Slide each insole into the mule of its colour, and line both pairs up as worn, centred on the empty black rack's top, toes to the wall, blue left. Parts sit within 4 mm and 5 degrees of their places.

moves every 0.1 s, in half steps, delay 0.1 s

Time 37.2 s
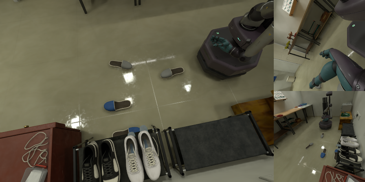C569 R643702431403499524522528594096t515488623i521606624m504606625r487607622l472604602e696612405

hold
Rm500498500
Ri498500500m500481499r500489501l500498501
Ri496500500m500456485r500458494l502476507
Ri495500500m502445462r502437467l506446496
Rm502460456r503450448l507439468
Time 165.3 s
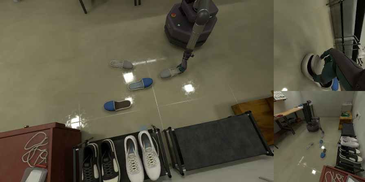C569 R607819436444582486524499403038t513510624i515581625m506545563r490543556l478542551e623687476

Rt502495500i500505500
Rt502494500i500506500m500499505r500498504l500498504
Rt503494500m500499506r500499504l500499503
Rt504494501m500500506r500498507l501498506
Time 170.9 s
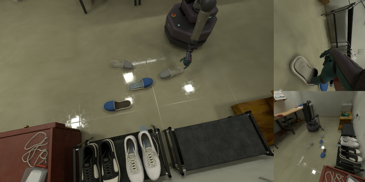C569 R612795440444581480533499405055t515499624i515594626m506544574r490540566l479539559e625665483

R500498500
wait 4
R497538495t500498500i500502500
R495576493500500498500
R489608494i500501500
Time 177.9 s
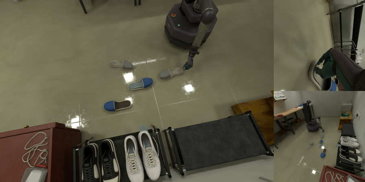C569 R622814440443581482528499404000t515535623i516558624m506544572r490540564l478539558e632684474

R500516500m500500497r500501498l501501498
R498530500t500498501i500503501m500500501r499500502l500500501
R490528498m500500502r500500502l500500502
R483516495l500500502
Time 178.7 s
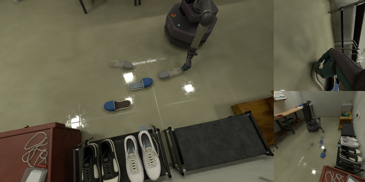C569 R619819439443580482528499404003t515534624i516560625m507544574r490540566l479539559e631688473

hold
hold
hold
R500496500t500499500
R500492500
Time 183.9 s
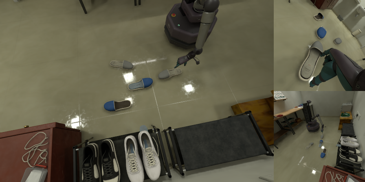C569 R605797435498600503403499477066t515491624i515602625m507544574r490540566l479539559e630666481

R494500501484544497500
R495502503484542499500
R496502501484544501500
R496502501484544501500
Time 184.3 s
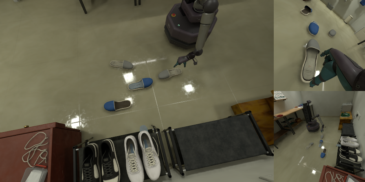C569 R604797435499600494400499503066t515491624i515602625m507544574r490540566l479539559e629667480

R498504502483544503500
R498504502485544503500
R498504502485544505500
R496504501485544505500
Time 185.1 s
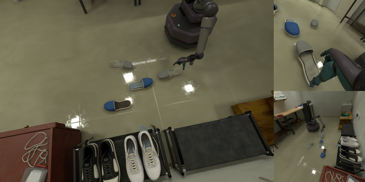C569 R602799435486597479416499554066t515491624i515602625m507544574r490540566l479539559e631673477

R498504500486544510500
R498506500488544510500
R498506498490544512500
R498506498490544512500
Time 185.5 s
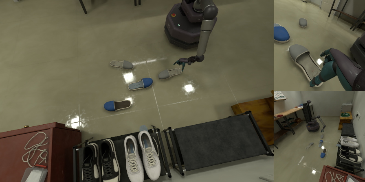C569 R601800435474594477433500574066t515491624i515602625m507544574r490540566l479539559e633678476

R498506498492542513500
R496506499492542513500
R498508498491542515500
R498508498494540513500
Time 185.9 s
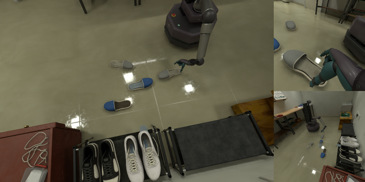C569 R600801434461590480454500589066t515491624i515602625m507544574r490540566l479539559e634685474

R498506498496532511500
R498502498497520508500
hold
R500500500
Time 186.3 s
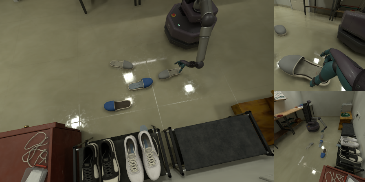C569 R600802434452587485470500595066t515491624i515602625m507544574r490540566l479539559e634691472

hold
hold
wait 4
R482536497500502500500
R469572492
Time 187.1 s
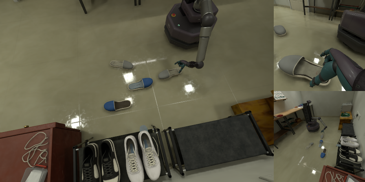C569 R600802434452587485471500596066t515491624i515602625m507544574r490540566l479539559e635692472

R461598491
R467592490
R477574494500500500500
R487554495
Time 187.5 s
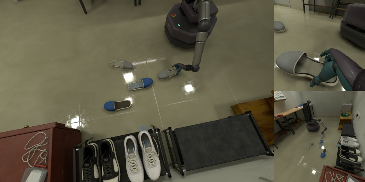C569 R594815433452587486472500596066t515491624i515602625m507544574r490540566l479539559e632707472

R494532499
R498514500
hold
Rt500506500i500493501
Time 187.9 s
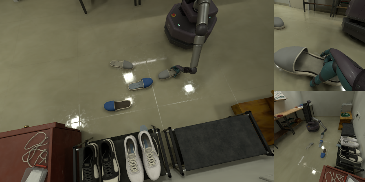C569 R592822432452587487472499596066t515491624i515602625m507544574r490540566l479539559e632716473

Rt500512501i500486501
Rt500512500i500487500
Rt500510500i500490500
Rt500504501i500496501r500500499
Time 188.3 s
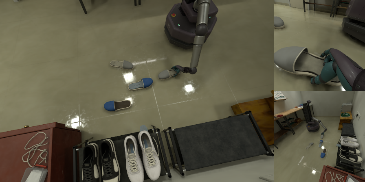C569 R592823432452587487472499596053t515499624i515592625m507544574r490540566l479539559e632716473

Rt500510502i501490502m500500497r500500497l500500498
R500500500t500517501i501483501l501500497
R500488500497500504500m500500497r500500497
R502470500497500506500m500500497r500500497l501501498
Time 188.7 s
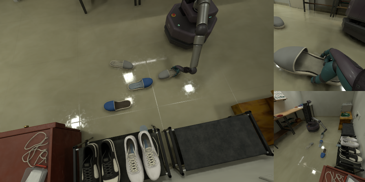C569 R592822432452587487472499596051t515501625i515591626m507544571r490540563l479539557e632716473

R506440501496500509500t501515500i501484500m500500497r500500497l501500498e516436493
R510414502496500511500m500500497r500500497l500500498e520412491
R515390505496500509500m500500497r500500497l500500498
R519378506499498506500
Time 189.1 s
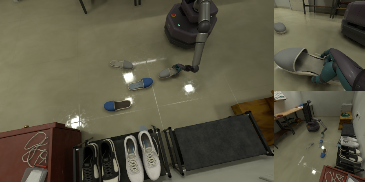C569 R593813432448584485472500596049t514502625i514590626m507544568r490540560l479540554e634707472

R523378494499490504500m500500497r500501498l500501498
R526386478500480502500
R529390465500470500500
R530390457500464500500t502516501m500501498r500501499l500501499e529408520
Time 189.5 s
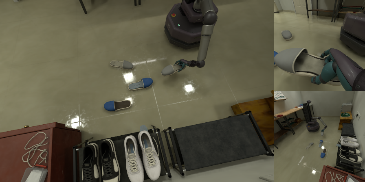C569 R597793430448583480465500593051t514501625i514590626m507544565r490540558l478541552e636687473

R531388451500462500500e535414521
R531388445500460502500e530420524
R531390441500460502500r500501499l500500499e524428527
R532392437500460502500e519434528
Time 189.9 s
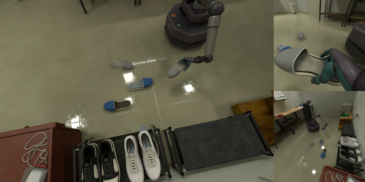C569 R603774421454583469444500583053t514500625i514591626m507545563r490541557l478542552e641672476

R531396432500458500500e517442528
R531396431498458500500r499502499
R530398428498458500500
R532400427498458500500
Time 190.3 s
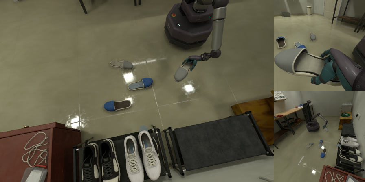C569 R609756409463584459425500567053t515500625i514591626m507545563r490543556l478542551e644661481

R533404423500456502500
R531406422500454502500
R529406422498454500500
R527408422498456500500
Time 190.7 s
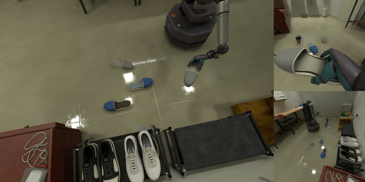C569 R615740395475584451411500545053t515500625i515591626m507545563r489543555l478542551e644654485

R526410424498456500500
R528416424498456500500
R526416427498454500500
R526418427498454500500
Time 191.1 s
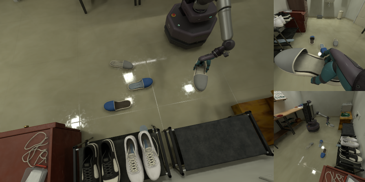C569 R620725382489584446402500520053t515500625i515591626m507545563r489543555l478542551e642651488

R523420431498454502500
R524422435498456500500
R520430445498460500500
R516442458498468500500
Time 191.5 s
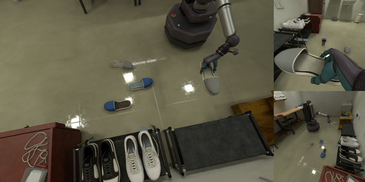C569 R625712370504584446400500493053t515500625i515591626m507545563r489543555l478542551e639651488

R509462473498478500500
R504480489
hold
R502496500498500500500
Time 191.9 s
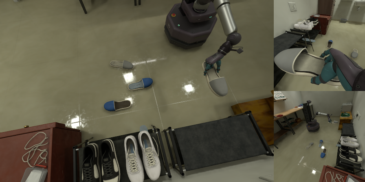C569 R626706365511584446402500481053t515500625i515591626m507545563r489543555l478542551e637652488

R500496502
hold
R500498502498500500500 B504497500
B510492500
B518486500
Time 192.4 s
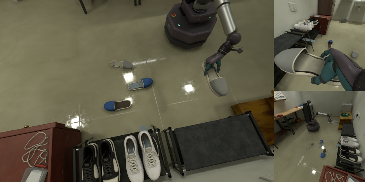C569 R626706365511583446402500481053t515500625i515591626m507545563r489543555l478542551e637652487

B525481500
B532476500
B537472500
B543468500
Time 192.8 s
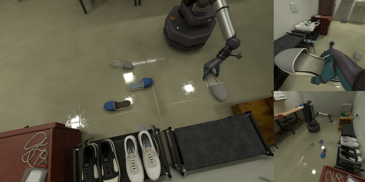C569 R622706353511583446402500481053t515500625i515591626m507545563r489543555l478542551e632652476

B547465500
B551462501
B554459501
B557458500
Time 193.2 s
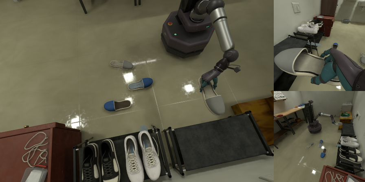C569 R613706331511583446402500481053t515500625i515591626m507545563r489543555l478542551e623652453

B557457500
B557457500
B556458500
B555459500
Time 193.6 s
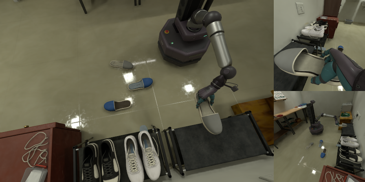C569 R602706302511583446402500481053t515500625i515591626m507545563r489543555l478542551e612652425

B552461500
B548464500
B543468500
B538472501
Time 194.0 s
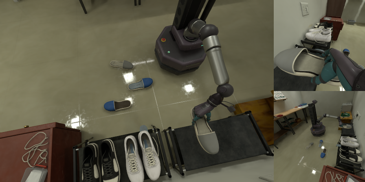C569 R592706276511583446402500481053t515500625i515591626m507545563r489543555l478542551e602652399

B532476501
B525481500
B518486500
B511491500
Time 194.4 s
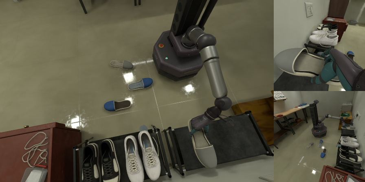C569 R586706260511583446402500480053t515500625i515591626m507545563r489543555l478542551e596652383

hold
hold
hold
hold
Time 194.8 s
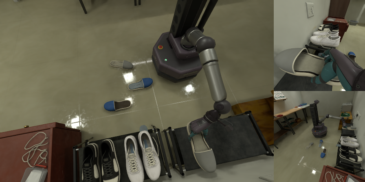C569 R584706257511583446402500480053t515500625i515591626m507545563r489543555l478542551e594652380

hold
hold
hold
R503496507496502499500
R504496511496504499500
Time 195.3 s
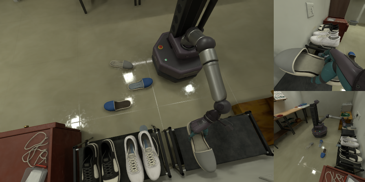C569 R584706257511583446402500481053t515500625i515591626m507545563r489543555l478542551e594652380

R504494511
R501496506498502500500
hold
hold
R500496502
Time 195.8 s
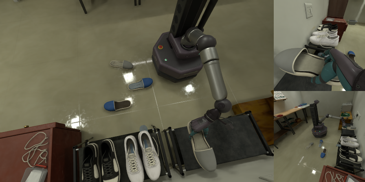C569 R585706258510582444402500482053t515500625i515591626m507545563r489543555l478542551e595650381

hold
Rt503517501
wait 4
R502496502
hold
hold
R494532491496498499500
R487570481
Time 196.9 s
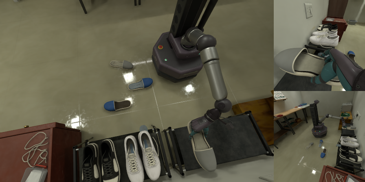C569 R585706258510582444402500482053t515500625i515591626m507545563r489543555l478542551e595650381

R488598479
R496598487
R501582494
R500568500
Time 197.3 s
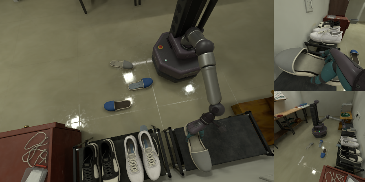C569 R584719255511582443402500481053t515500625i515591626m507545563r489543555l478542551e594656377

R500548502
R500534502t501513501i501488501
R500516500t500504500i500496500
Rt500499500i500501500
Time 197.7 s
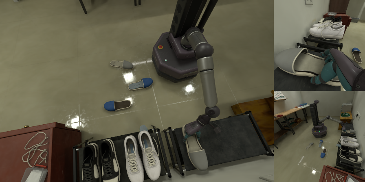C569 R584730255511582443402500481053t515500625i515591626m507545563r489543555l478542551e595659374

R500500502t500497500i500503500
Rt500495500i500505500
Rt500494500i500507500m500499505r500498504l501499504
Rt500497500m500498507l500499503
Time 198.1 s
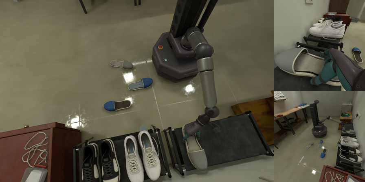C569 R584731255511581443402500481059t515496625i514595626m507545563r489543555l478542551e595660374

Ri501502500m500499508r500498508l501498507
R500496500m500500506
R500480500r501499505
R498458502m500500502r501500506l501500505
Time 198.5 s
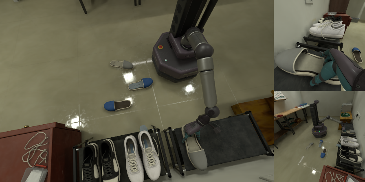C569 R584730255511582443402500481064t515493625i515600625m507543572r490540563l478539557e595660374

R496424511r500500505l500500503
R496400524m500500501r500500501l500500501
R493386537l500500499
R492390543r500500498e494434552
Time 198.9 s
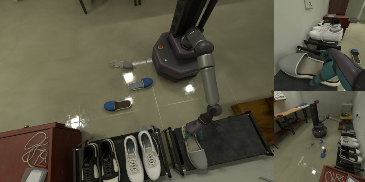C569 R583720256511581443402500482064t515493625i515600625m507543574r490540568l479539561e593655378

R494420533
hold
hold
hold
